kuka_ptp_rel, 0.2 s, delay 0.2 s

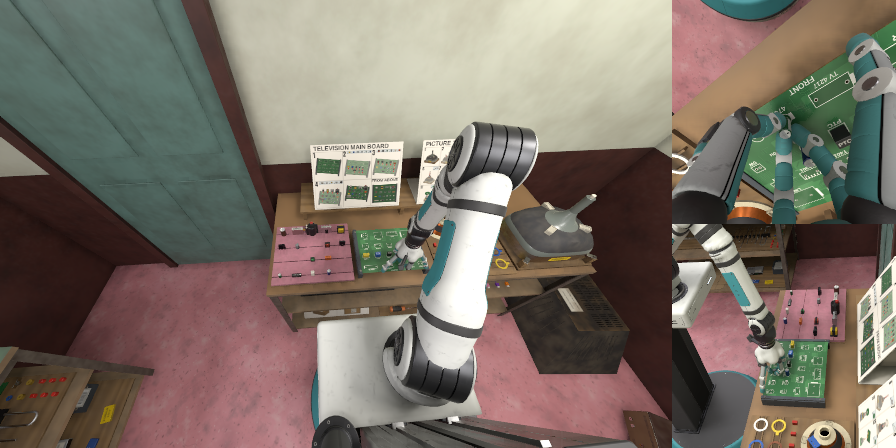R joints 20 39 125 0 17 -21, 441 -135 61, 0 0 -100, 100 2 0, 7, tips 0 -11 146, 89 -29 145, 7 10 146, -7 9 146, -89 -29 145. Torso joints 671. Base. Camera 17 180 909, 61 -5 -79, -8 -100 0

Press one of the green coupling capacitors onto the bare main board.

PTP_REL {A1 0.00, A2 0.78, A3 -0.34, A4 -0.01, A5 -0.42, A6 0.01}
GRIP(4.4)
